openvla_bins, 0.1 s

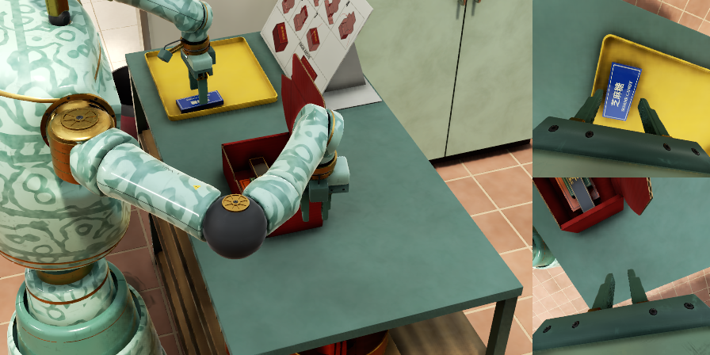R 90 65 1615, 2 70 72, 100 -8 5, 24. L -168 -213 2171, 2 79 62, -37 -57 73, 62. Base. Camera 1228, -2 -78 -63

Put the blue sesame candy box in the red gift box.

128 128 128 128 128 128 57 128 132 131 128 128 128 144 128 128 128
